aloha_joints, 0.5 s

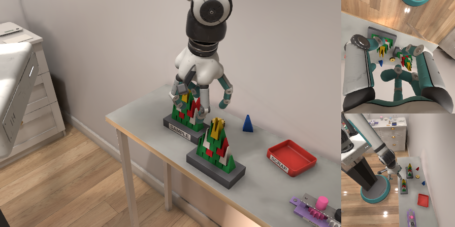R joints -1 25 116 21 42 -105, 520 72 268, -4 23 -97, -1 97 24, 54, tips 0 -58 146, 26 -8 147, -12 -17 93, -16 22 147, -68 -22 147. Torso joints 856. Base. Camera 352 -503 652, 16 80 -58, 98 -20 -2
[-0.024, 0.443, 2.028, 0.360, 0.735, -1.836, 0.34, 0.000, -0.058, 0.146, 0.026, -0.008, 0.147, -0.012, -0.017, 0.093, -0.016, 0.022, 0.147, -0.068, -0.022, 0.147, 0.856, 0.000, 0.000, 0.000]

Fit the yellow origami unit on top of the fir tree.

[-0.022, 0.424, 2.055, 0.361, 0.731, -1.841, 0.34, 0.000, -0.057, 0.147, 0.025, -0.009, 0.147, -0.012, -0.017, 0.094, -0.016, 0.022, 0.147, -0.068, -0.022, 0.147, 0.856, 0.000, 0.000, 0.000]
